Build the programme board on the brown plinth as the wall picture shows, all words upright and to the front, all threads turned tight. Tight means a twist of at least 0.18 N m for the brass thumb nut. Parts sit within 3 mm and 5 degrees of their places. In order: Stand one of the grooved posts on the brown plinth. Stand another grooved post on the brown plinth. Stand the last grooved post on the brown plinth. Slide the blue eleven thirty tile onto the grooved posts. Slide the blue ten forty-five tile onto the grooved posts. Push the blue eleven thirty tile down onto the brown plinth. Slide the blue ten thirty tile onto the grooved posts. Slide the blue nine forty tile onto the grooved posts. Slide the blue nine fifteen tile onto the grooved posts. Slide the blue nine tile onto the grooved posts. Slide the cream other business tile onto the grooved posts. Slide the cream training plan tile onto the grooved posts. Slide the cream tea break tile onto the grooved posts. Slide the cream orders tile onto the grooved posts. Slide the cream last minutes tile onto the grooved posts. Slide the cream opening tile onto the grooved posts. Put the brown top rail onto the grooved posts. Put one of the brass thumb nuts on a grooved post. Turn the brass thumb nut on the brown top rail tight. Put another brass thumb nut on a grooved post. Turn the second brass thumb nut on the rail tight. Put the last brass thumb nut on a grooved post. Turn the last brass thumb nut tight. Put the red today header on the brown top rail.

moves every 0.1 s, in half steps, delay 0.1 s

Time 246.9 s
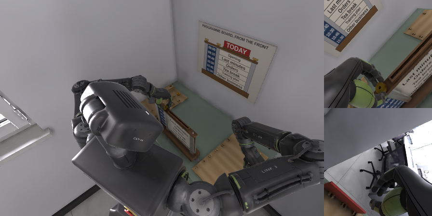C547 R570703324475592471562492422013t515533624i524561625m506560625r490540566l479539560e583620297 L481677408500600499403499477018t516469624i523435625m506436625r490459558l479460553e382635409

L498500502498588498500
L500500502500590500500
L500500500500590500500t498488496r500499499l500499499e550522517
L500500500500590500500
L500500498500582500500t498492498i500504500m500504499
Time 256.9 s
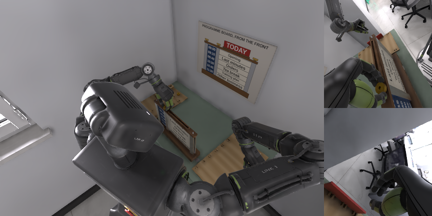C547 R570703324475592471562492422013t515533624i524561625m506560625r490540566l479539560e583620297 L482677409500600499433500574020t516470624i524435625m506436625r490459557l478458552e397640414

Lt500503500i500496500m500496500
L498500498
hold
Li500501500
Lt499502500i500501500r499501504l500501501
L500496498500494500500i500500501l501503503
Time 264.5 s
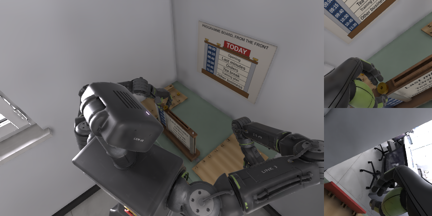C547 R570703324475592471562492422013t515533624i524561625m506560625r490540566l479539560e583620297 L481676408501600497444498417022t515472624i524435625m506435625r490460565l479461559e396644413

L502506496500392502500t500497501i500499500m500504501e613478521
L500508498502422504500t500499500i500501500m500501500e580450516
L498504500502488504500t501488496i499507498m500506497r500499498l500500499e513454507
L496502498500550502500t503477491i498513496m500511494r500500497l501500497
L492500499498592500500t502481494i499510497m500509496
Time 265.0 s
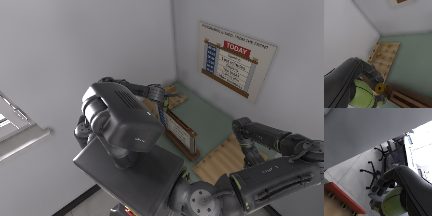C547 R570703324475592471562492422013t515533624i524561625m506560625r490540566l479539560e583620297 L482678408500600498477498403018t516469624i524437625m506437624r490460564l479461558e406636416

L494500501500608500500t500481494i499511497m500509497r500500497l501499497
L496498500500608500500t498478493i498513496m500510497r500500497e401492474
L498498500500602500500t496475490i498515495m500510496l500500498
L500498498500592498500t494474489i497517494m500510495r500500497l500500498
L500498498500580498500t494478491i498515495m500508496
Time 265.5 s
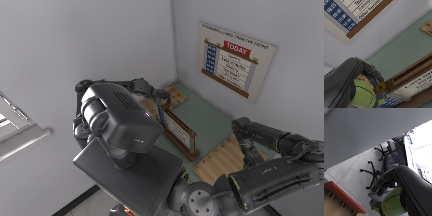C547 R570703324475592471562492422013t515533624i524561625m506560625r490540566l479539560e583620296 L481677409499600499411499454016t524468624i524436626m506439624r491460560l479460555e383635410

L500498500500556498500t496491498i499505499m500504499r500499500l500499500e489492495
L498498500500534498500t498502501i500498500m500501500r500500502l500500501
Lt496505501i500496500m500497500
L498498498498506500500t496505500i500495500m500495500
hold
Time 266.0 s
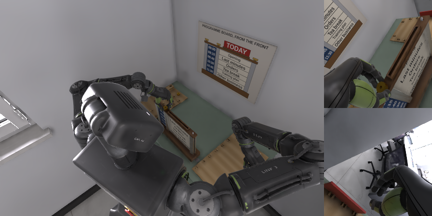C547 R570703324475592471562492422013t515533624i524561625m506560625r490540566l479539560e583620297 L481677409501600499401501489021t524471624i524433626m506438624r491460561l479460555e381634409

hold
hold
hold
Lt497501501m500498500r500500502l500500502
L500492498t495501501i500501500l501501502
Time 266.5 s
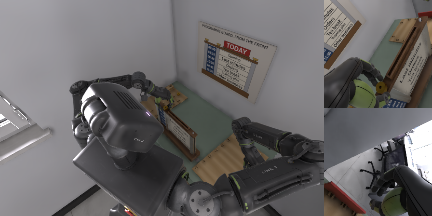C547 R570703324475592471562492422013t515533624i524561625m506560625r490540566l479539560e583620296 L481677409501600498401500490026t523473624i524430626m506434625r491460561l479460555e382634409

L500476498t494501501m501498501r499499503l500501504
L498464502t495501500m501498501r499500502l500501502
L500464516r500500502l500500502
L498474538500494500500t498505500i500496500m500495500r500500502
L499492570500484500500
